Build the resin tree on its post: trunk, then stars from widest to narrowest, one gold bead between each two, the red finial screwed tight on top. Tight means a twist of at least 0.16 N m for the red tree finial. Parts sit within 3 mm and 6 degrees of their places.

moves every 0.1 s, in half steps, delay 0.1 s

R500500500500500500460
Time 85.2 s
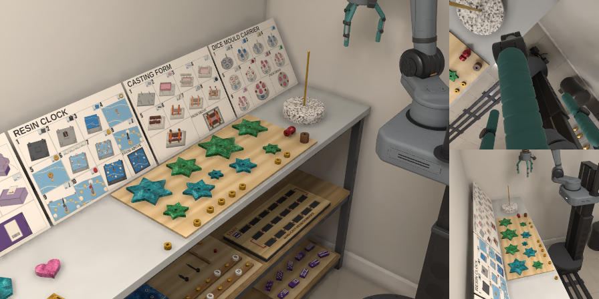C531 R618680738500600500564500577128e647604687

R492512494501498498460
R479530482504492498460
R463552470506486495460
R453568460508484493460
R445576457509482494460
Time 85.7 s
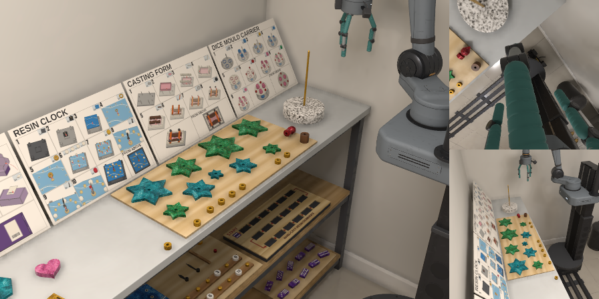C531 R611690733504600504557494582096e643604684

R443578455511480496460
R445576454511480496464
R445578454511480496500
R445578454510480497500
R445578454510480497500
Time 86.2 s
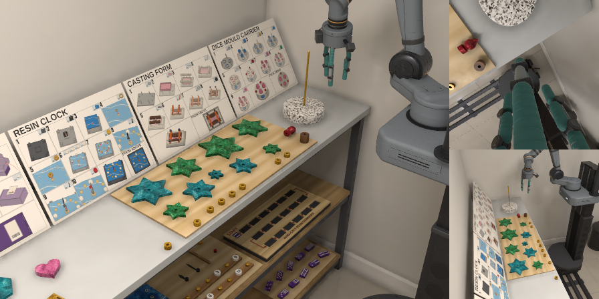C531 R595712721507599515541483590051e629605682

R445578454510480497500
R443578455511480498500
R445576457511480498500
R448574456510480497500
R456562462508482499500
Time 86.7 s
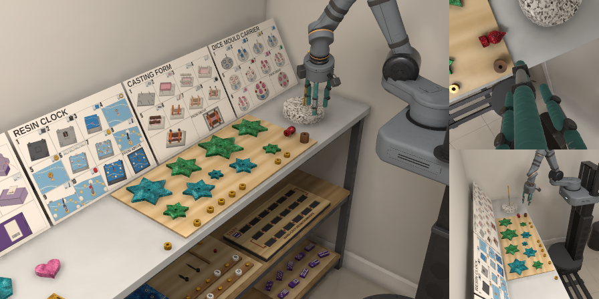C531 R580733709507596526523473593051e604612680

R466544472507488500500
R481524486503494502500
hold
hold
hold
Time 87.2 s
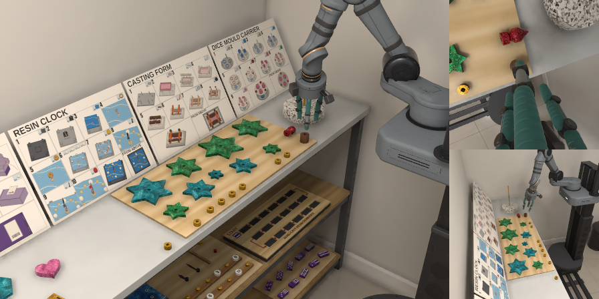C531 R575740705505595530517470594051e596616677

R499506502
R496526505
R494546508
R494554508
R498552503
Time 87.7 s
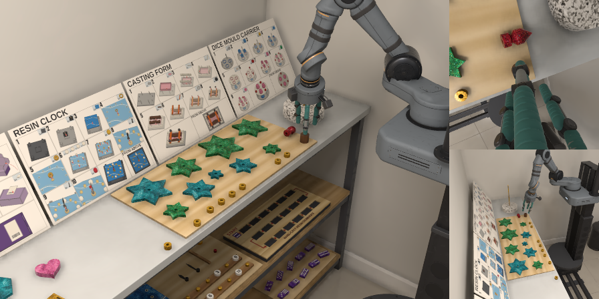C531 R574748707506595530517470594051e591623680

R501544498500498500500
R501536498
R500528500500500500500
R500520500
R498510499
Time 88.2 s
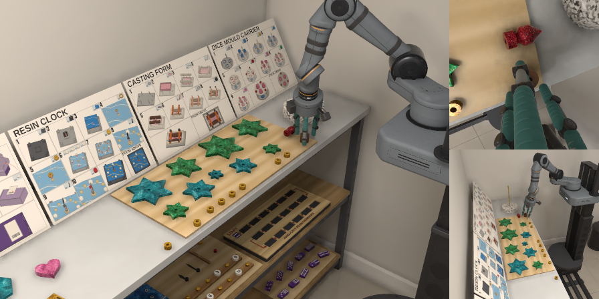C531 R574758707506595530517469594051e587631681

hold
hold
R500500500500500500484
hold
hold
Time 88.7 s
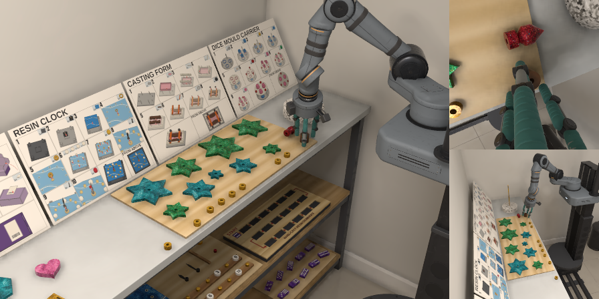C531 R574758707506595530517469594044e587631681

hold
hold
hold
hold
hold
R502494501
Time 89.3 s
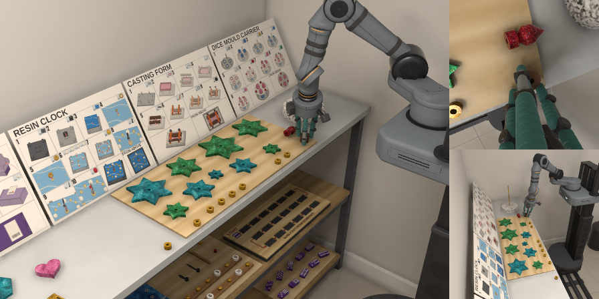C531 R574758707506595530517469594036e587631681

R502482501e506482502
R500468500e504470501
R498464499e498466499
R500474500e497472500
R500486500
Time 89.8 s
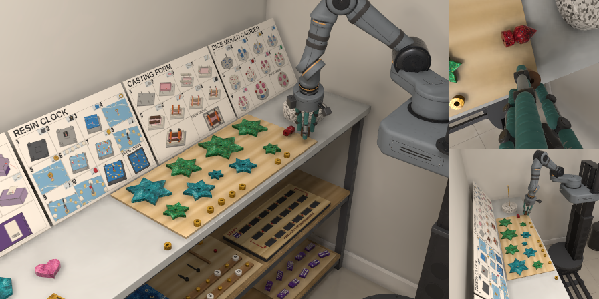C531 R574751707506595530517469594036e587624681

R500496500
hold
hold
hold
R499476502
R499448504
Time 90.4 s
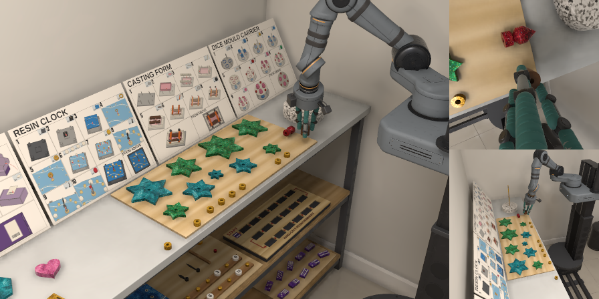C531 R574750707506595530517469594036e588622681

R499422512
R502406521500500500500
R503402532
R505406541
R505408551501500498500
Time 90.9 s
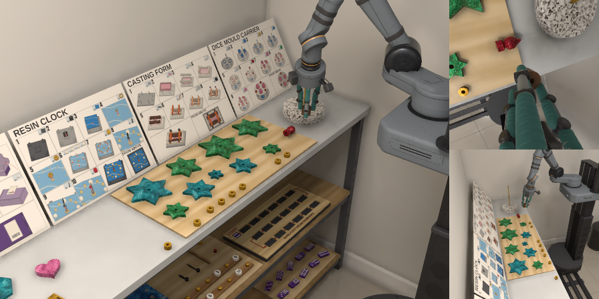C531 R575727712505595530517470594036e602605680

R506410559
R506418566
R505422574
R508426580503500500500
R508430583
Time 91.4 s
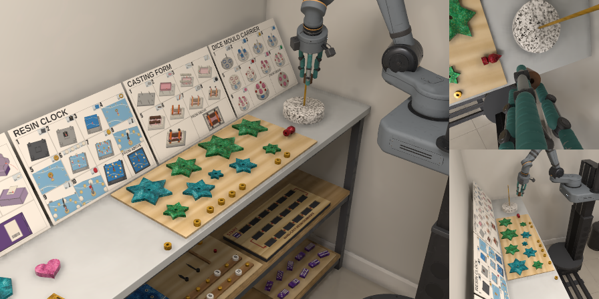C531 R576704729505595529517470594036e615600683

R510434587
R510440590
R509446592
R507452588
R506464572
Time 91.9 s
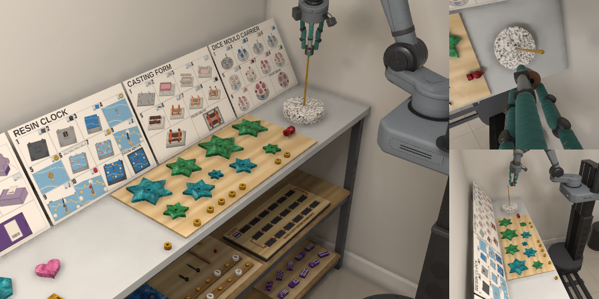C531 R579687752505595529517470594036e617603692

R506478549
R504490525
R501496508
hold
hold
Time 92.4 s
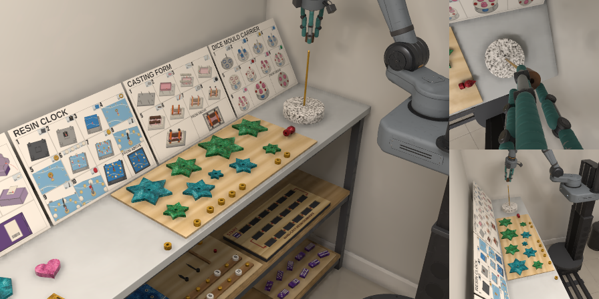C531 R581683760506595530517470594036e616604696

R500514503
R501530506
R501534506
R500530503
R501526498
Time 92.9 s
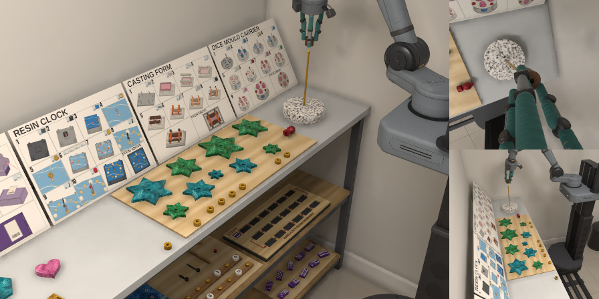C531 R581689761506595530517469594036e616605697

R501524498
R501524498
R500528500
R500546500
R500564500
